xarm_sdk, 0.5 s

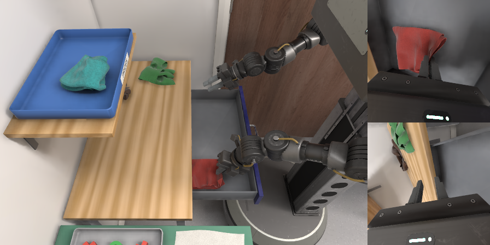R 405 -258 817, 82 0 -57, -57 0 -82, 30. L 365 85 685, 41 -6 -91, -90 13 -41, 4. Base. Camera 477 516 1557, 3 -61 -79, -100 -2 -2
right.set_servo_cartesian([404.5, -258.2, 817.2, -124.8, 0.2, -89.9])
right.set_gripper_position(230)
left.set_servo_cartesian([365.3, 84.9, 685.5, -155.7, -0.1, -98.1])
left.set_gripper_position(30)
base.move(0.0, 0.0, 0.0)

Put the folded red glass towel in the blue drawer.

right.set_servo_cartesian([404.4, -258.6, 817.1, -124.8, 0.2, -89.9])
left.set_servo_cartesian([363.9, 84.3, 686.4, -157.0, -0.1, -98.1])
left.set_gripper_position(123)
base.move(-0.1, 0.0, 0.0)
